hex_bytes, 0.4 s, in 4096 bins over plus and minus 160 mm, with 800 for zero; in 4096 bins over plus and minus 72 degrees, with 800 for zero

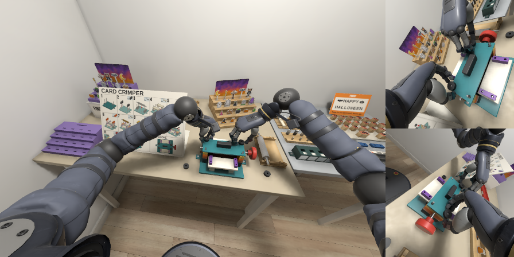R 210 411 374, 1 100 0, -100 1 1, 28, tips 15 25 124, 24 68 125, 6 68 124, -9 40 60, -21 39 54. L 62 410 393, 0 100 0, -70 0 -72, 29, tips 11 -25 125, 24 -69 125, 7 -69 126, -10 -41 61, -21 -40 56. Base. Camera 522, 0 67 74, 100 0 0

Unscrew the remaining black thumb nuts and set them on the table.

8087FD80080180BD17B4780482A80E8007EA80B8007F280B7F98078327F880182C8038048037FE802D19B4181E7D88008008157FF80082180080180782780080681B800800800
